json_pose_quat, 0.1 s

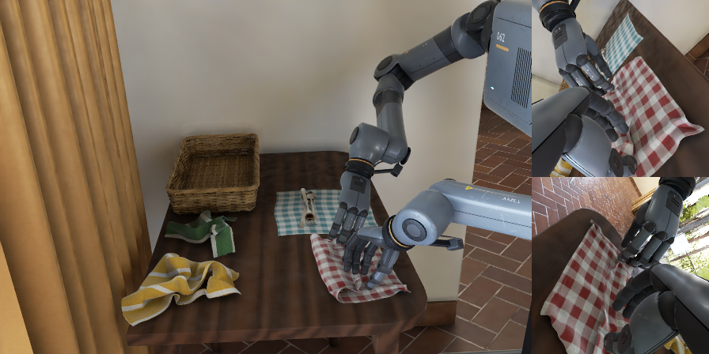R 464 20 43, 34 0 -94, 14 99 5, 29, tips 17 24 124, 26 69 124, 6 70 125, -15 70 121. L 447 172 38, 33 -1 -94, -20 98 -8, 29, tips 17 -24 123, 26 -70 125, 6 -69 124, -15 -70 121. Base. Camera 646 1064 648, -1 -92 -40, -100 3 -4
{"right": {"position": [0.464, 0.020, 0.043], "rotation": [0.175, 0.073, 0.982, 0.011], "gripper": 0.029, "thumb": [0.017, 0.024, 0.124], "index": [0.026, 0.069, 0.124], "middle": [0.006, 0.070, 0.125], "ring": [-0.015, 0.070, 0.121]}, "left": {"position": [0.447, 0.172, 0.038], "rotation": [0.168, -0.105, 0.980, -0.023], "gripper": 0.029, "thumb": [0.017, -0.024, 0.123], "index": [0.026, -0.070, 0.125], "middle": [0.006, -0.069, 0.124], "ring": [-0.015, -0.070, 0.121]}, "base": [0.000, 0.000, 0.000]}

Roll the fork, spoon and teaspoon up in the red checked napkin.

{"right": {"position": [0.449, 0.022, 0.049], "rotation": [0.127, 0.033, 0.991, 0.006], "index": [0.025, 0.069, 0.125], "ring": [-0.014, 0.069, 0.121]}, "left": {"position": [0.432, 0.174, 0.045], "rotation": [0.126, -0.081, 0.989, -0.014], "gripper": 0.030, "index": [0.025, -0.071, 0.125], "middle": [0.006, -0.069, 0.125]}, "base": [0.000, 0.000, 0.001]}
